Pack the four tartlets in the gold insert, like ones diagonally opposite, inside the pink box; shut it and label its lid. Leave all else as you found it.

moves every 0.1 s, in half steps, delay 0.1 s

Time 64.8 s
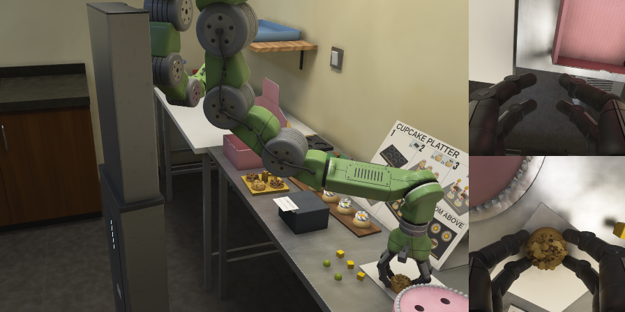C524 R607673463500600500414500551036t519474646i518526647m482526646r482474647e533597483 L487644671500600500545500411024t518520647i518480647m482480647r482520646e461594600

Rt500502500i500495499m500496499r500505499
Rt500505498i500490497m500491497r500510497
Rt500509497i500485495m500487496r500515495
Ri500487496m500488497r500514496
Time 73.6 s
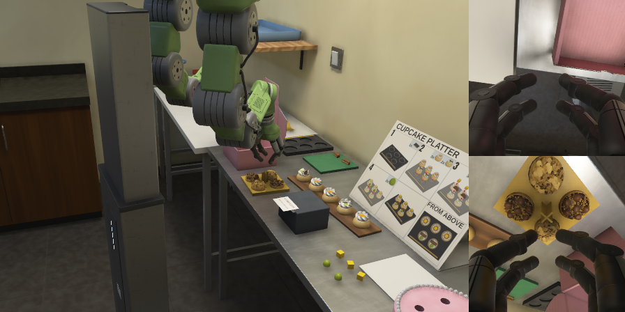C524 R534653604512597523412500548017t519483645i518517645m482516645r482483645e505595515 L487644672500600499545500411024t518520647i518480647m482480647r482520646e461594600

R497526495t500497501r500497501
R498540496
R499542498
R499540498
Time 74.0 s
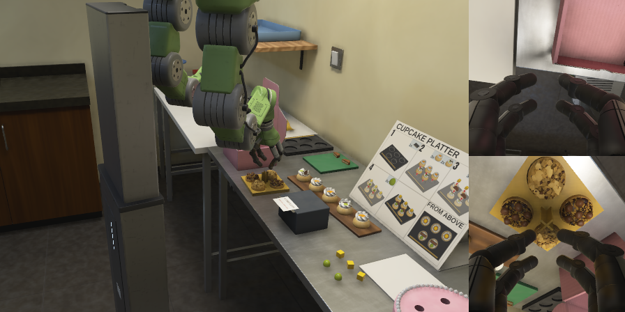C524 R534660603512597523412500548023t519480647i518520647m482520646r482480646e505597515 L486644671500600500545500411024t518520647i518480647m482480647r482520646e461594600

R500534500
R500526496
hold
hold
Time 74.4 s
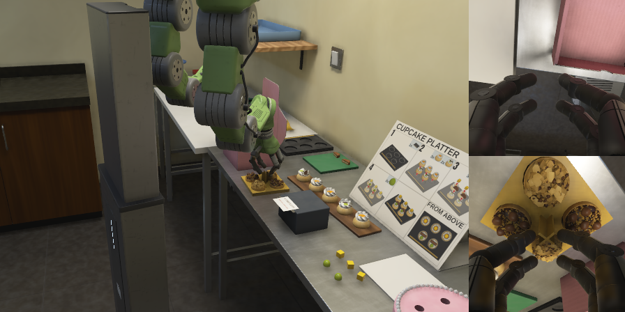C524 R534666603512597523412500548024t519480647i518520647m482520646r482480646e505598515 L487644672500600500545500411024t518520647i518480647m482480647r482520646e461594600

R499498498
Rt500505500i500495500m500495500r500504500
hold
Rt500505500i500495500m500495500r500504500
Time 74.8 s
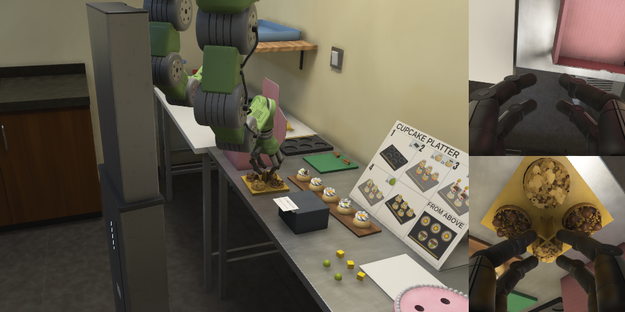C524 R534666603512597523412500548015t519485647i518516647m482516647r482483646e505598515 L486644671500600500545500411024t518520647i518480647m482480647r482520646e461594600

Rt500505500i500495500m500495500r500505500
Rt500505500i500495500m500495500
Rt500505500i500495500m500495500r500505500
Rt499500500i500499500m500495500r500505500
